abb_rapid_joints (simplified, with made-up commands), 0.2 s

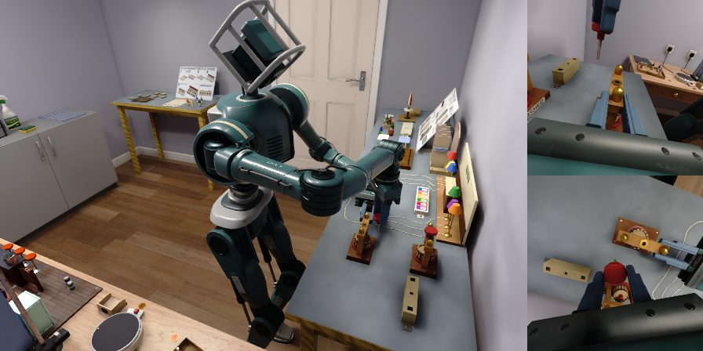R joints 90 19 -93 93 -90 87 -136, 452 -30 194, 0 0 -100, -50 86 0, 35. L joints 16 36 -34 92 -61 61 -88, 404 64 104, 0 -98 -18, -100 0 0, 21. Torso joints 463. Base. Camera 508 -875 777, -41 78 -48, 90 43 -6
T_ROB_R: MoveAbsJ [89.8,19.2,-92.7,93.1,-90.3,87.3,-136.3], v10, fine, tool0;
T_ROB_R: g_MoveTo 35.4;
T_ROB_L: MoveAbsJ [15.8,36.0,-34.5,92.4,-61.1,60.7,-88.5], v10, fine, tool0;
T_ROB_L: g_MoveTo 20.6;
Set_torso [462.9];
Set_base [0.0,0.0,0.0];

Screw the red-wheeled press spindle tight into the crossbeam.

T_ROB_R: MoveAbsJ [90.4,17.3,-92.2,94.7,-89.8,87.9,-141.7], v150, fine, tool0;
T_ROB_R: g_MoveTo 0.4;
T_ROB_L: MoveAbsJ [15.8,36.1,-34.5,92.5,-61.2,60.6,-88.4], v10, fine, tool0;
T_ROB_L: g_MoveTo 0.3;
Set_base [-0.2,0.2,0.0];
